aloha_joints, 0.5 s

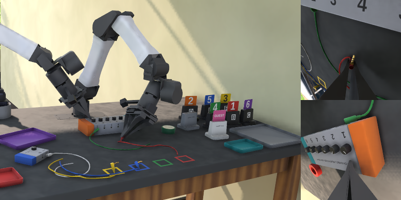R joints 74 41 77 25 84 -101, 247 265 51, 6 61 -79, -2 -79 -61, 0. L joints -23 22 107 51 52 -24, 379 339 22, 24 -56 -79, 10 83 -56, 7. Camera 1516 -207 434, -85 47 -22, 47 88 8
[-0.404, 0.387, 1.865, 0.886, 0.914, -0.424, 0.09, 1.292, 0.716, 1.341, 0.436, 1.465, -1.769, 0.00]

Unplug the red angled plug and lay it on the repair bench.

[-0.466, 0.207, 1.821, 0.927, 0.874, -0.192, 0.03, 1.292, 0.716, 1.341, 0.437, 1.465, -1.769, 0.00]
